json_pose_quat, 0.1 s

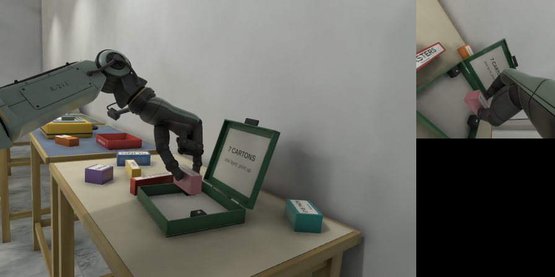R 493 -317 100, -27 -39 -88, 69 -72 11, 10, tips 20 36 148, 21 75 150, 8 54 76, -14 52 67. Base. Camera -100 -488 274, 96 21 -16, 23 -97 7
{"arm": {"position": [0.493, -0.317, 0.100], "rotation": [0.137, 0.906, 0.348, -0.200], "gripper": 0.010, "thumb": [0.020, 0.036, 0.148], "index": [0.021, 0.075, 0.150], "middle": [0.008, 0.054, 0.076], "ring": [-0.014, 0.052, 0.067]}, "base": [0.000, 0.000, 0.000]}

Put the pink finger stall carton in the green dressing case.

{"arm": {"position": [0.488, -0.321, 0.094], "rotation": [0.134, 0.911, 0.330, -0.210], "gripper": 0.000, "thumb": [0.020, 0.051, 0.144], "index": [0.023, 0.061, 0.145], "middle": [0.008, 0.053, 0.076]}}
